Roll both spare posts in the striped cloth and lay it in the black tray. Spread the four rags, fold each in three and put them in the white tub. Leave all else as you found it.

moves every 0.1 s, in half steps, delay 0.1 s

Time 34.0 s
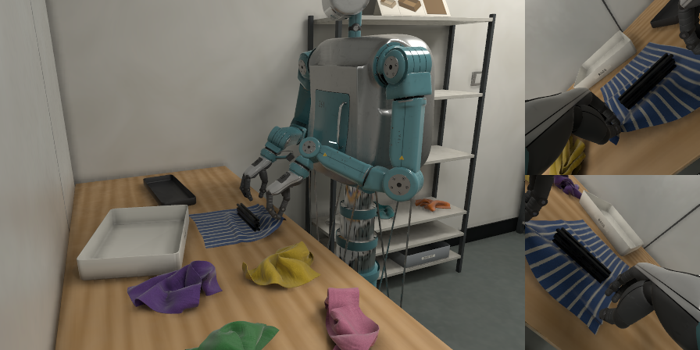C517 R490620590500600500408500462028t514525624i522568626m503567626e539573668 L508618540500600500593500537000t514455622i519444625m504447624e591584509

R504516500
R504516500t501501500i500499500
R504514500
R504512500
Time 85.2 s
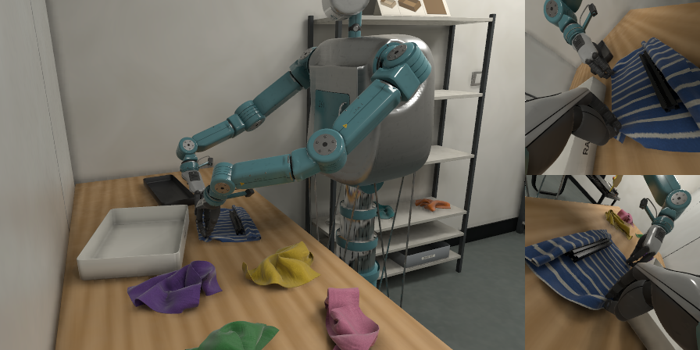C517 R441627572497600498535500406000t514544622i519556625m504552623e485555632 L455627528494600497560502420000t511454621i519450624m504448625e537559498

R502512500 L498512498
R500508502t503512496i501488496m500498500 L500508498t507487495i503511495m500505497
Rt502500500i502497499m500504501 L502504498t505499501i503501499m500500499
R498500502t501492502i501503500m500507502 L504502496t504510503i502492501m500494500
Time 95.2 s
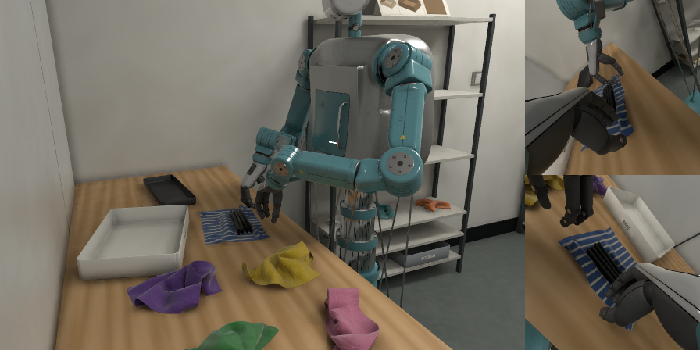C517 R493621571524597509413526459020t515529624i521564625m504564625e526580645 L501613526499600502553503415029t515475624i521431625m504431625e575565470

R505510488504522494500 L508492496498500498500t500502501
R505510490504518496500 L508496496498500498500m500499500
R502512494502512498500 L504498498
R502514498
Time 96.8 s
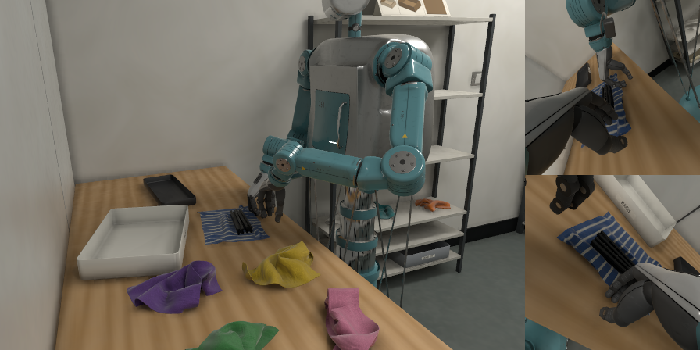C517 R500627570530595507408531477020t515529624i521564625m504564625e533583640 L503612525500600500553500415034t515478625i521429625m504429625e576564469

R518500507
R518500505
R518500505
R514500503
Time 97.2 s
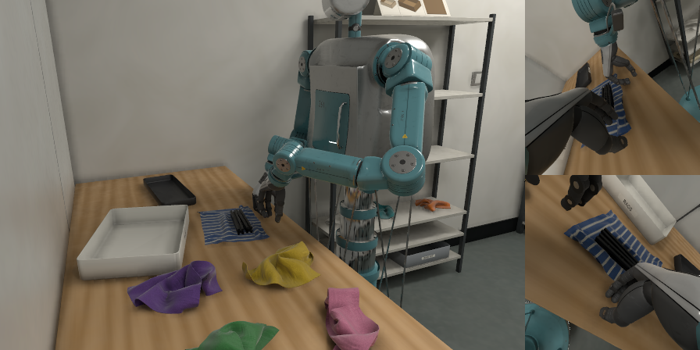C517 R504627571530595507408531477020t515529624i521564625m504564625e536583642 L503612525500600500553500415034t515478625i521429625m504429625e576564469

hold
hold
hold
R498494500 L484500503500496500500
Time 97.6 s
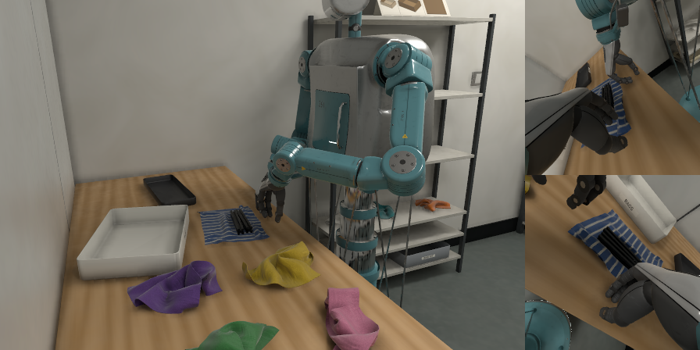C517 R505627571530595507408531477020t515529624i521564625m504564625e537583643 L503612525500600500553500415034t515478625i521429625m504429625e576564469

R496488498498500504500 L466500508500492500500
R492484498498500506500e490498505 L455500512500490500500
R492484498498500506500 L451502515500490500500
R490484497498500506500 L447504517500488500500
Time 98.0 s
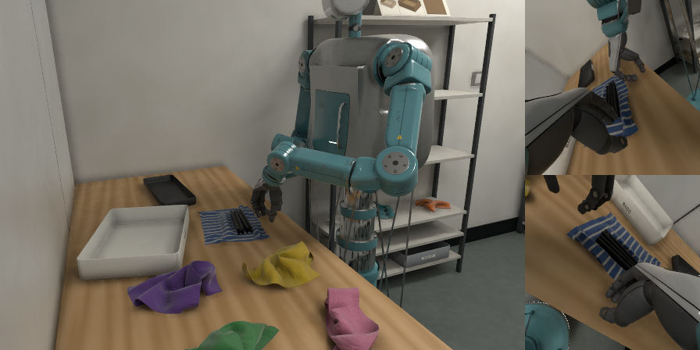C517 R505625571528596507407529476020t515529624i521564625m504564625e536582643 L497612526501600500557500418034t515478625i521429625m504429625e572565472

R490484497498500506500 L445506521500488502500
R490486497498500506500 L443506523500486502500
R488490495498500508500 L443508525500486500500
R488496495498498508500 L445508527500486500500
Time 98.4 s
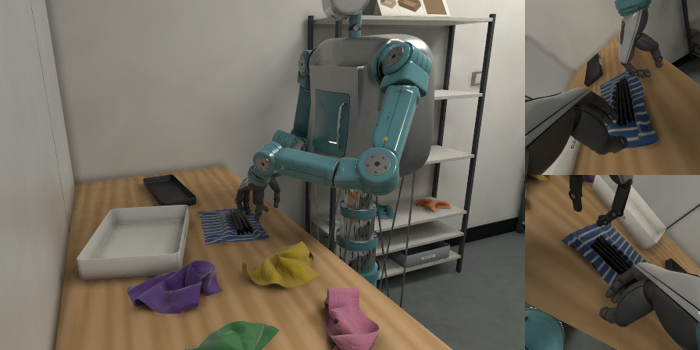C517 R503622570524597506406525476020t515529624i521564625m504564625e535582643 L487613530500600500563500422034t515478625i521429625m504429625e563567478

R486498495498498508500 L447510529498488500500
R484500495498500506500 L450512531498490502500
R484500495498500506500 L450516531500490502500
R484502495496500506500 L454522532500492502500
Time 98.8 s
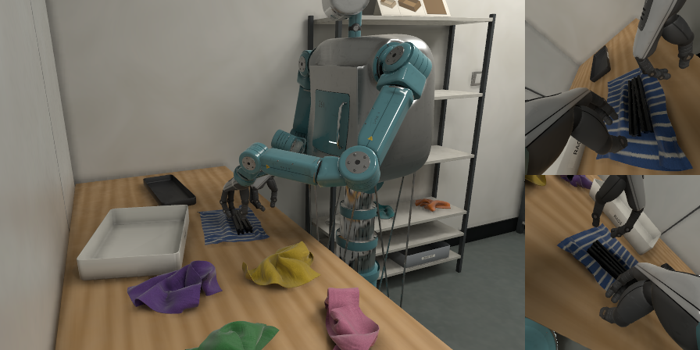C517 R499622569518598505405519475020t515529624i521564625m504564625e534582643 L475615536501600500570499429034t515478625i521429625m504429625e554567487

R484502495496500508500 L458524532500492500500
R484502495 L462526532500492500500
R484504495498500506500 L464526530500492502500
R486504495 L469524528500494502500
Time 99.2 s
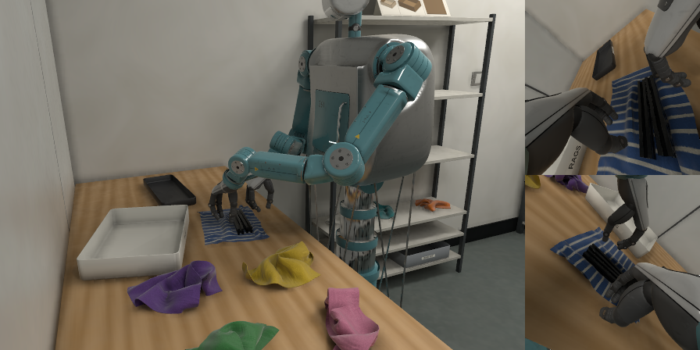C517 R496622568514599503404514475020t515529624i521564625m504564625e533582643 L466620543501600500574499433034t515478625i521429625m504429625e547567496

R488506497500500504500 L475522523500496500500
R492510496 L485520515
R498514498500500502500 L494518506
R500516500 L500516500
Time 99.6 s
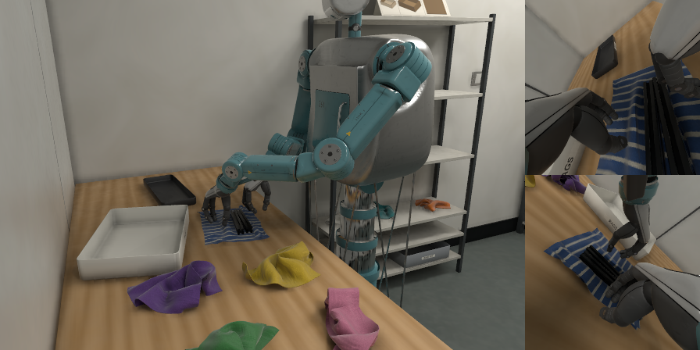C517 R493623567511599503404511475020t515529624i521564625m504564625e533582642 L460625548501600500576500436034t515478625i521429625m504429625e542565504

R502518500 L500516498
R500518500 L500516500
R502516500 L500514500
R504510502500500498500 L500510500
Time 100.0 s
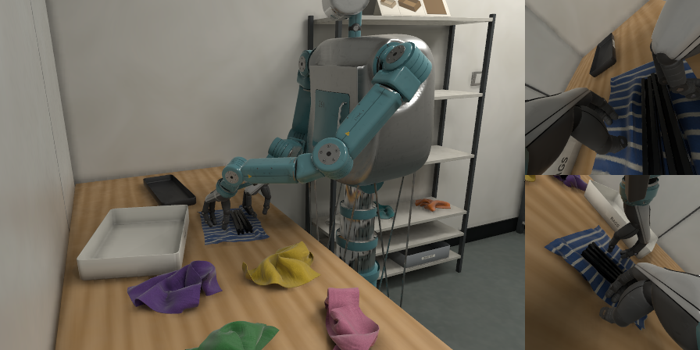C517 R493627567510599503404511475020t515529624i521564625m504564625e533582642 L460628548501600500576500436034t515478625i521429625m504429625e542565505

R508504502
R510502503500500496500
R512500503502500496500i500501500
R512500505502500494500 Lt501498499
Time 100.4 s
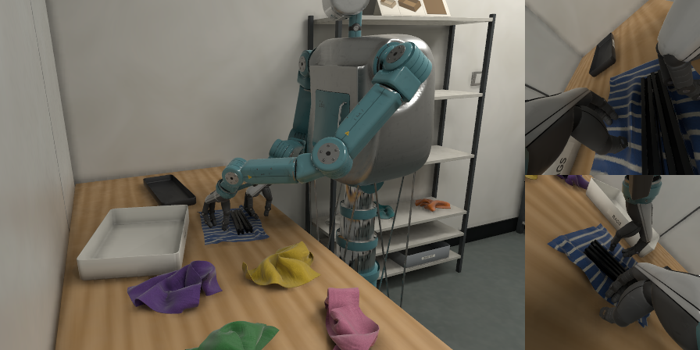C517 R494628567512599502404512475020t515529624i521564625m504564625e534582643 L460629548500600500576500435035t515479625i521429625m504429625e542565505

R514500503502500494500
R514500505502500494500
R516500503502500494500i500500501 Li500499501
R516500505502500494500 Li500498501m500499501
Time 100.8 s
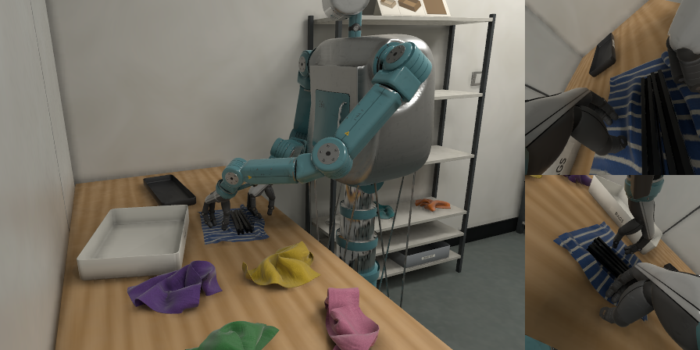C517 R498628568516599504404516475020t515530624i521565625m504564625e535582643 L460629548500600500576500435032t515477624i521430625m504429625e542565505

R516500505502500494500
R516502505502500494500 Lt500501501
R514502503e498500504
R514502503502500496500 Li501497500m500499500
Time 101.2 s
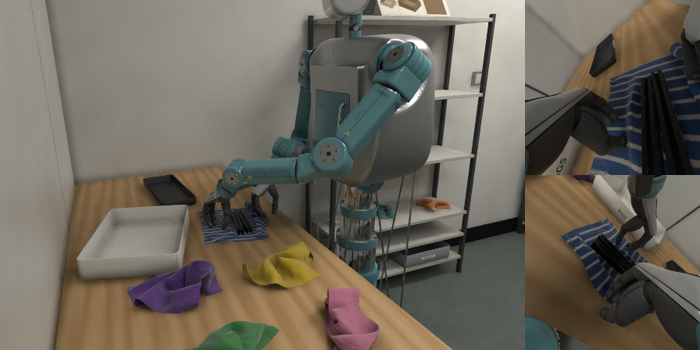C517 R501628569520598505405520476020t515529624i521564626m504564625e537582644 L460629548500600501576501435032t515477624i521430625m504429625e542565505

R512502503502500494500
R512502503502500494500
R510502503502500496500 Lt499501500i500498501
hold
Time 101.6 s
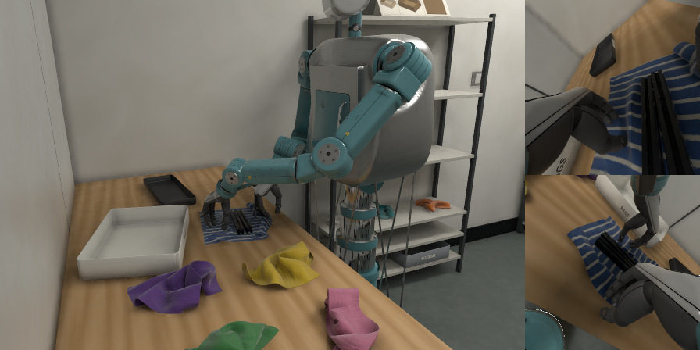C517 R504628570522597505406523476020t515529624i521564626m504564625e537582644 L460629548500600500576500435033t516477624i522428625m504429625e542566505

Ri501501499
hold
hold
Ri500501500 Lt500501500
Li499498500
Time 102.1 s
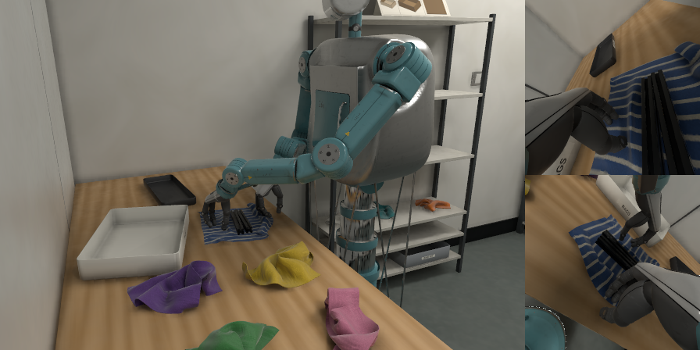C517 R505628570524597506406524476020t515529624i522564625m504564625e537582644 L460629548500600501576501435034t515478624i521429626m504428625e542566505

R502500500
R504500502500500498500i499501501
R508500504502500496500
R510500503502500494500 Li500499500
R514502503502500494500
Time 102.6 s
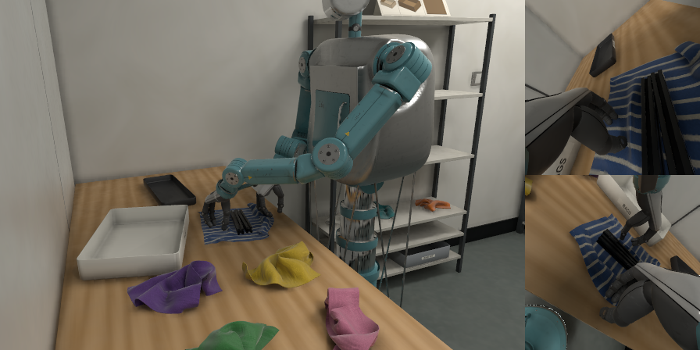C517 R506627571525597506406526476020t515529624i521565625m504564625e537582644 L460629548500600501576501435034t515478624i521428625m504428625e542566505

R514502503502500494500
R514500503502500494500
R514500503502500494500
R514502505502500494500i501500500
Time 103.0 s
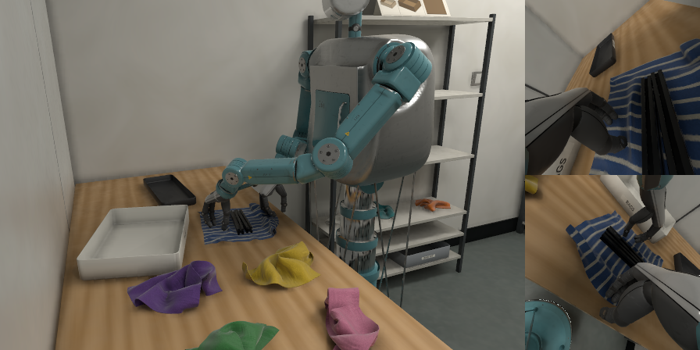C517 R509627571529596507407530476020t515529624i521564625m504564625e538583644 L460629548500600501576500435034t515478624i521428625m504428625e542566505

R512502505
R510500503502500496500 Li501500500
R510500501502500494500
R508500502 Lt501501500m500501500
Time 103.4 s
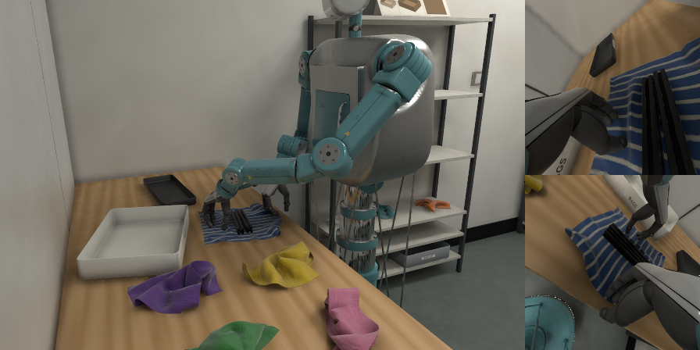C517 R512627572532594508409533477020t515529624i522565625m504564625e539583645 L460629548500600500576500435034t515478624i521428625m504428625e542566505

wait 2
Ri499500500
Li500500501
Rt500498500i499502500m500502500 Lt500501501m500499501
R498490498500500502500 Li499500501
R496480498498500504500t500497500i500504500m500503500
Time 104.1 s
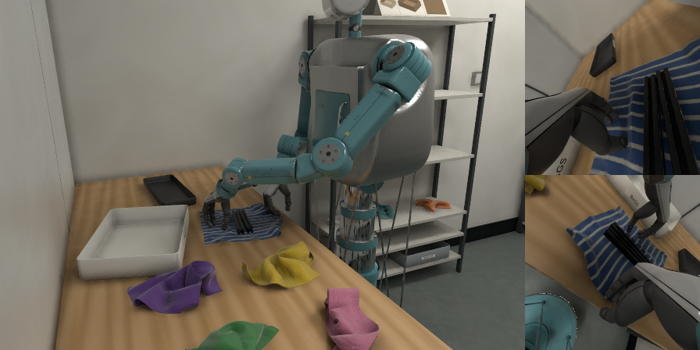C517 R513627573534594508409535477020t515529624i521565625m504564625e540583645 L460629548500600501576501436034t516478624i522429626m504429625e542566505

R492474496498500506500t500497500m500503500 L504508498t499500500m500500499
R490474497498500506500m500503500 Li500499500
R488476493498500506500t501496500i500503500m500504500
R483478491498500508500 Li500499499
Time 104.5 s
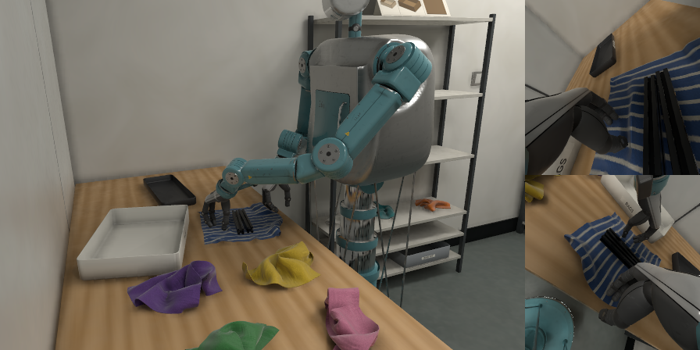C517 R512623572530595507408531476027t515526624i521568625m504568625e539583644 L460629548500600501576501435034t515478625i521429626m504429625e542566505

R479480489498500508500t500495500i500504500m500504500 Lt500500499
R475480489498502508500t500497500
R471482485499502510500t500495500i500505500m500505500 Lm500500501
R467482484497502510500t500497500i500502500m500502500 Lm500499500
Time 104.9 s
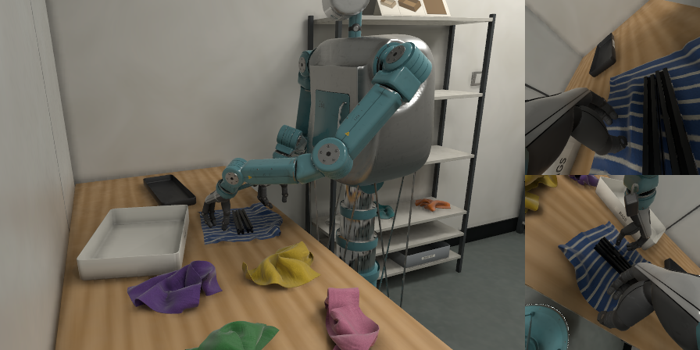C517 R507618570525597506406525476036t515521624i521572625m504572625e537583642 L460629548500600500576500435034t515478624i521428625m504429625e542566505

R465486482497500510500t500494500i500506500m500506500 Lt501496500i500502500m500501500
R463488482497500512500t500497500i500502500m500502500 Lt501492499i500504499
R463490482497502512500t500493500i500506500m500507500e475498487 Lm500502500
R463494482497502510500t500498500i500502500m500502500e477496489
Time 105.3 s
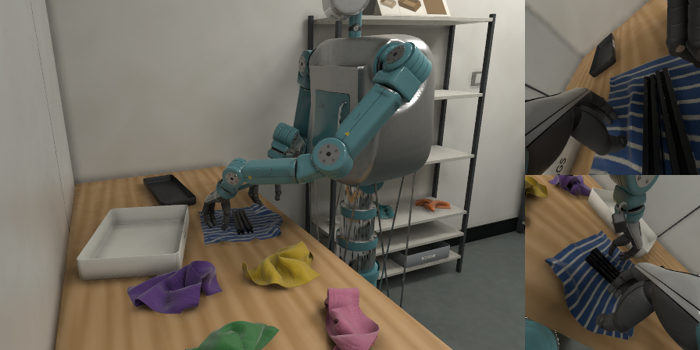C517 R500615566517599504404517477046t515517624i521577625m504577625e534583639 L460629548500600500576500435031t515475624i521429625m504429625e542566505

R461500482499502510500t500495500i500505500m500505500 Lt500498500i500501500
R459502480499500512500t500498500i500502500m500502500 Lt500501501i500500501
R457506480497500512500t500496500i500504500m500503500 Lt499502501i500499501
R457508478497500510500t500498500i500502500
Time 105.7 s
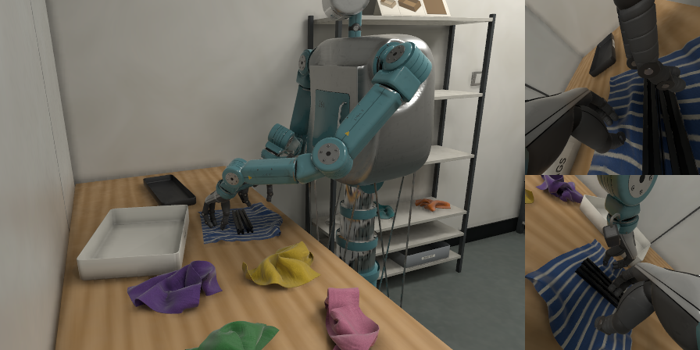C517 R491614563509600502403509478055t515512624i521581625m504582625e530582636 L460629548500600500576500435024t516471623i521432624m504431624e542565505

R461512480497502510500t500498500i500502500m500502500
R465512482497502510500t500498500i500502500m500502500 Lt500503501
R473514487497502510500m500502500
R480514491499500510500
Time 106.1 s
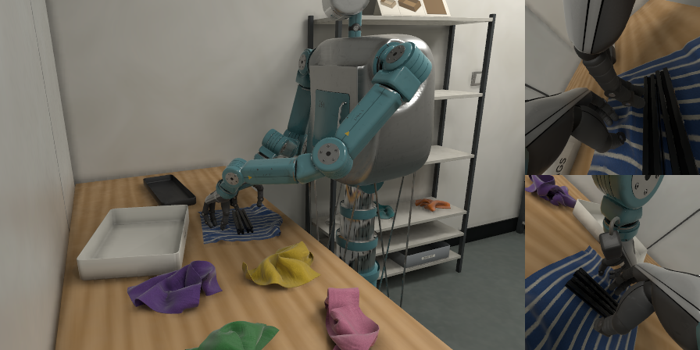C517 R483617558502600500402502478059t515510624i521584625m504584625e527582633 L460629548500600500576500436024t516471624i521432625m504431625e542565505

R488518495498500506500
R494522498
R496528498
R498530500
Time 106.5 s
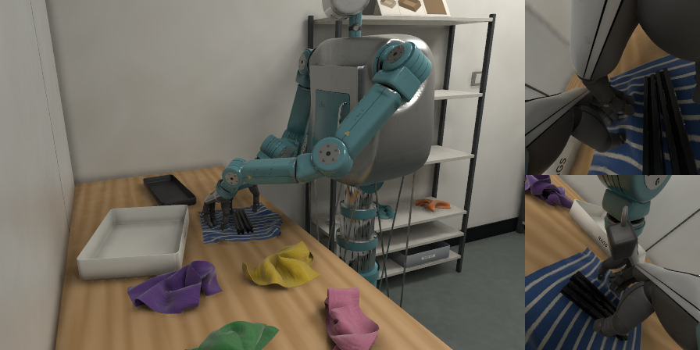C517 R480620557497600499402497478061t515509624i521585625m504585625e527582633 L460629548500600500576500435025t516471624i521432625m504431625e542565505

R498530500
R500528500e498500502
R500518500e496500502
hold
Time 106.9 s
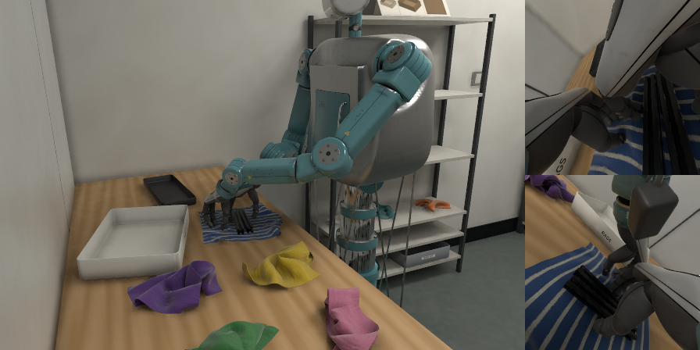C517 R479626557497600499402497479061t515509624i521585625m504585625e527582633 L460629548500600500576500435025t516471624i521432625m504431625e542565505

hold
Rt500502500i500498500m500498500
Rt501505500m500499500
Rt500503500m500498500
Rm500499500
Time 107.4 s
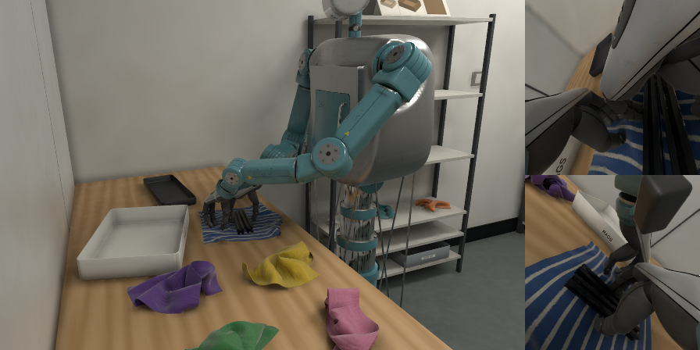C517 R479627557497600499402497479057t515511624i521583625m504584625e527582633 L460629548500600500576500435025t516471624i521432625m504431625e542566505

Rt500506500i500495500m500497500
Rt500502500i500498500m500498500
Rt500504500i500498500
Rt500499500m500498500
Rt500501500i500497500m500497500
Rt500501500i500498500m500499500
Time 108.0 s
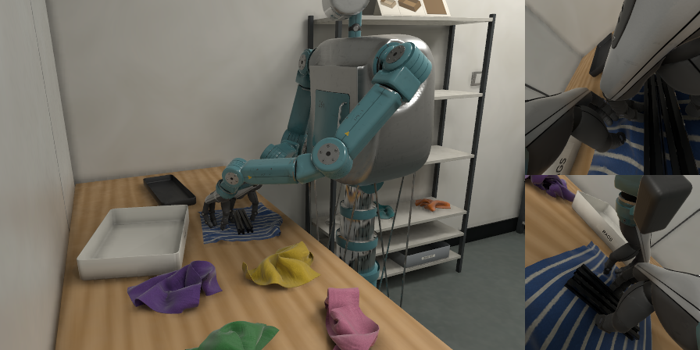C517 R479627557497600499402497479051t515516624i521581626m504581625e527582633 L460629548500600500576500435025t516471624i521432625m504431625e542566505

Rt500508499i500494499m500498499
Rt501514498i500491499m500496499
Rt501512498
Rt501513498i500491499m500495500
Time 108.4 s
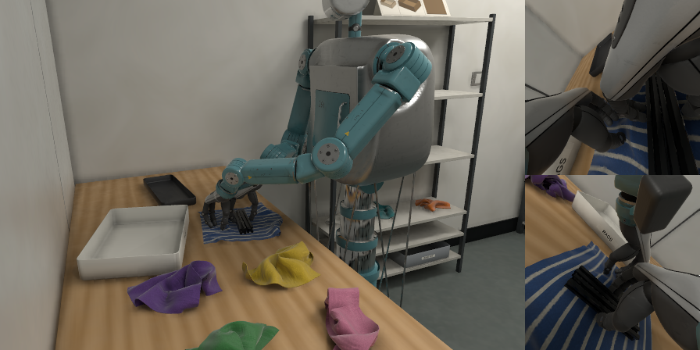C517 R479627557497600499402497479040t515522624i521575625m504578624e527582633 L460629548500600500576500435025t516471624i521432625m504431625e542566505

Rt500507499i500494499m500497500
Rt501511498i500491499m500497500
Rt501512497i500491498m500497499
Rt501515497i500488498m500494499
Rt501514497
Rt501513497i499489498
Rt501510498i499492499m500497500
Rt502514497i499490498m500496499
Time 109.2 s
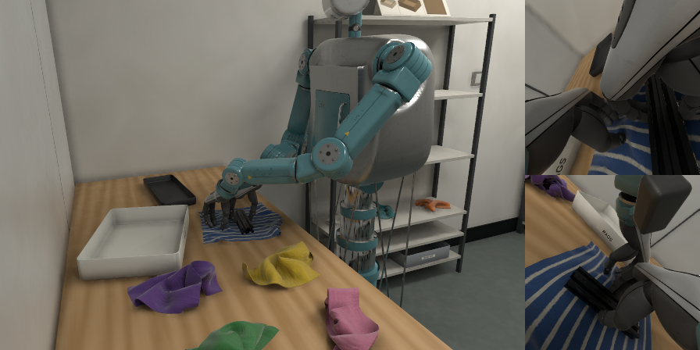C517 R479627557497600499402497479035t515524624i521573625m504575625e527582633 L460629548500600500576500435025t516471624i521432625m504431625e542566505

Rt502516497i500489498m500495499
R500502500t502517496i500487497m500494498
Rm500494499
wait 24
Ri499488498
hold
hold
hold
hold
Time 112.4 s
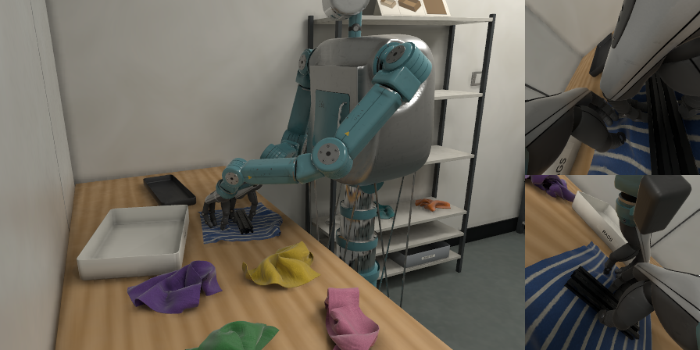C517 R479627557497600499402497479035t516524624i521573625m504574625e527582633 L460629548500600500576500435025t516471624i521432625m504431625e542566505

hold
hold
hold
Rm501494498
hold
hold
Rt501517496
hold
hold
hold
hold
hold
hold
hold
hold
hold
Rt501514497i500490498m500496499
Rt501515497i500489498m500495499
Rt501516496i500488497
Rt501517496i499488497
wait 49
Rm500494499
hold
Ri500489498
hold
hold
hold
Ri500488498
hold
hold
hold
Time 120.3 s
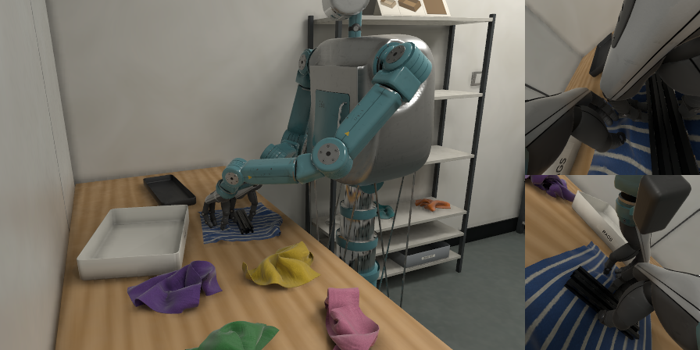C517 R479627557497600499402497479035t515524624i521573625m504574625e527582633 L460629548500600500576500435025t516471624i521432625m504431625e542566505

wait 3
R500494500
R502488500
R504484500500500502500
R508484502
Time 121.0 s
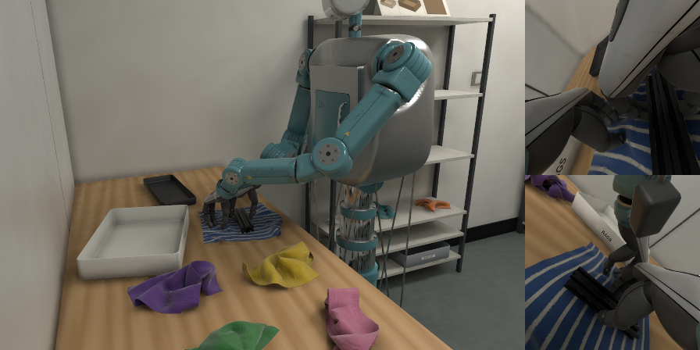C517 R480626557497600499402497479035t515523624i521573626m504574625e527582633 L460629548500600500576500435025t516471624i521432625m504431625e542566505

R514490503500498500500
R516496503500496500500
R520498505500496500500
R524500507500496500500
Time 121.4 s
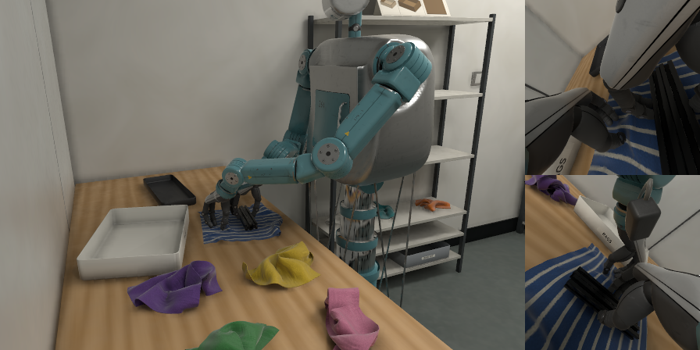C517 R483624558497600499403497477035t515523624i521573626m504574625e528582635 L460629548500600500576500435025t516471624i521432625m504431625e542566505

R524500507500496500500m500494498
R520500505500496500500
R514504503500496500500
R508508504
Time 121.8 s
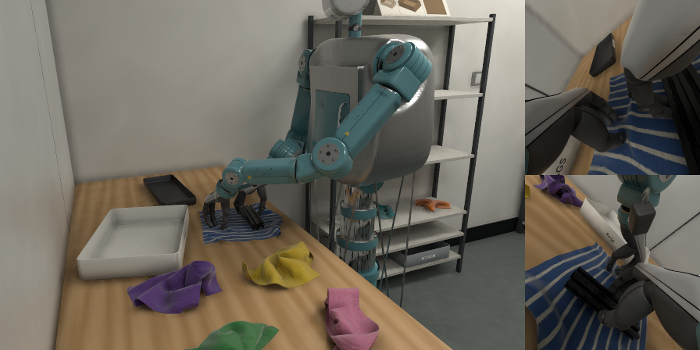C517 R487624559497600499403497474035t515523624i521573626m504574625e531583637 L460629548500600500576500435025t516471624i521432625m504431625e542566505

R504514504
R502516502t501513497i499491498m500496499
R502510500t500504499i500497499m500499499
Rt500499500i500501500m500501500
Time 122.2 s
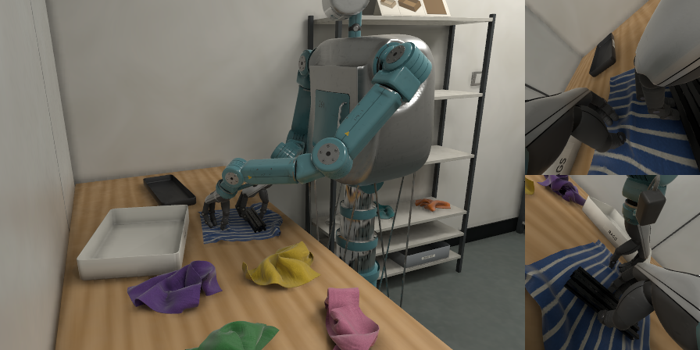C517 R488627560497600499404497474035t515523624i521573626m504574625e532583638 L460629548500600500576500435025t516471624i521432625m504431625e542566505

Rt500499500i500501500m500501500
Rt500498500i500502500m500502500
Rt500498500i500502500m500502500
Rt500493500i500505500m500505500
Rt500493500i500505500m500505500
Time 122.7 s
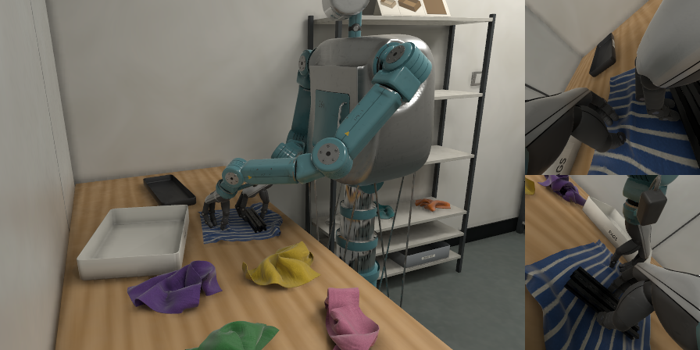C517 R489627560497600499404497474041t515520624i521576626m504577625e532583638 L460629548500600500576500435025t516471624i521432625m504431625e542566505

Rm500503500
Rt500497500
R500498500
R500488502
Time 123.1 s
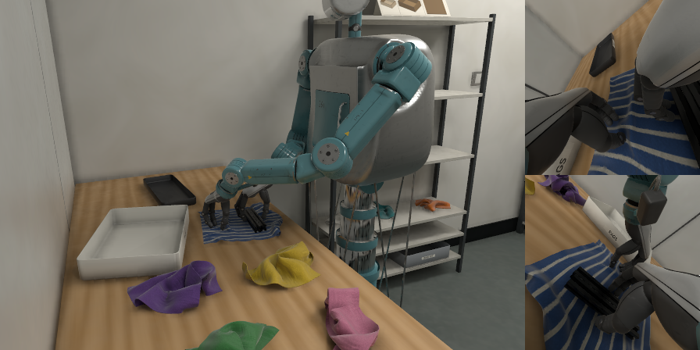C517 R489627560497600499404497474052t515514624i521580625m504581625e532583638 L460629548500600500576500435025t516471624i521432625m504431625e542566505

R500476502
R498468502e490498503
R498466502e488498501
R500468504
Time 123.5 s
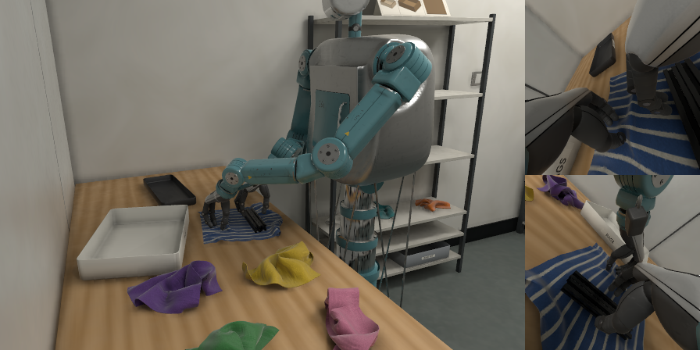C517 R488622560497600499404496474052t515514624i521580625m504581625e531582639 L460629548500600500576500435025t516471624i521432625m504431625e542566505

R500470504
R500480502
hold
hold
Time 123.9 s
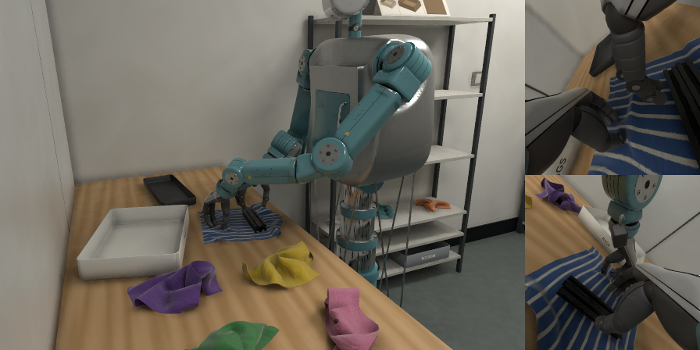C517 R489617561497600499404497474052t515514624i521580625m504581625e530582639 L460629548500600500576500435025t516471624i521432625m504431625e542566505

hold
R496494508500492500500t500501500i500499500m500499500 L504492496t500503500
R495486516500482498500t500502500i500498500m500498500 L506478492t500505501i500498501m500499501
R495482522500476498500t500504500m500499500 L506466492t500505500i500497500m500498500
R497482524500474498500t500502500i500498500m500498500 L507464490t500504500i500497500m500497500
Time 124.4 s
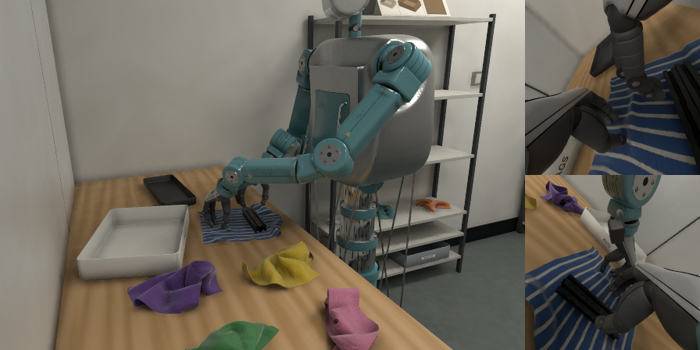C517 R488615562497600498405497468051t515514624i521580625m504580625e529582642 L461627547500600500576500436028t515474624i521431625m504431625e543566504

R495482526500472500500t500503500i500498500m500499500 L509466487t500503500
R495482528502470500500t500507499i500495499m500497500 L511470485
R495488528502468498500t500502500i500497500m500497500 L515474483500504500500
R498492530500468498500t500504500i500497500m500498500 L521478479500508500500
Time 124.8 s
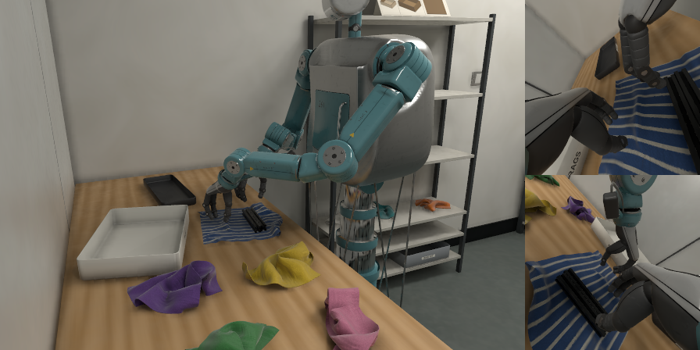C517 R487611568498600499414497450044t515518624i521577625m504578625e524578652 L462620545500600500576500436035t515478624i521428625m504428625e545566499

R498496532500466498500t500499500i500500501m500499500 L527480475500510500500
R498500536500464498500t500502500i500498500e467454564 L535480472500512500500
R498500538502464500500t500506499i500495499m500497500e467448564 L540482470500512500500
R502502540502464500500t500499500i500498499m500500501e471446560 L544482470500512500500
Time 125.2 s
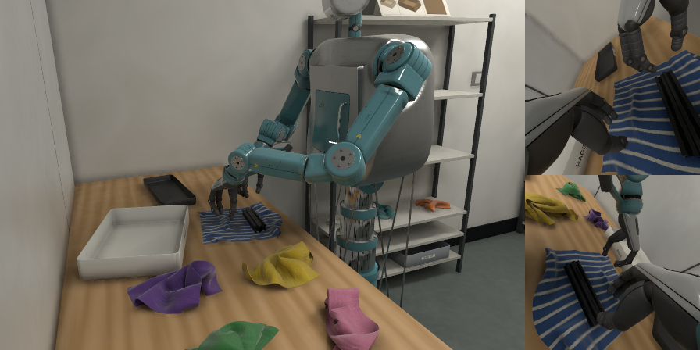C517 R487610574499600499429499430040t515520624i521574626m504576625e518570664 L468615540500600500572500431035t515478624i521428625m504428625e549566492

R502500538500462498500t500502500i500497500m500499500e475446555 L551484471500510498500
R502500538500462498500t500498501i500502501m500498500e475446549 L553488471500512498500
R504500536500462500500t500502500i500499500m500498499e476446543 L551490475500512500500
R506502532502464500500t500499500i500501500m500498500 L549492479500512500500
